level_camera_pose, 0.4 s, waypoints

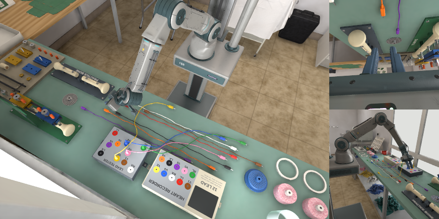R -244 807 522, -62 70 35, -48 1 -88, 22. Base. Camera 958, 4 86 51, 100 -5 0
R439702381438570535452501412022 B500500500

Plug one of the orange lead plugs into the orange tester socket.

R441729379427555540451500413022
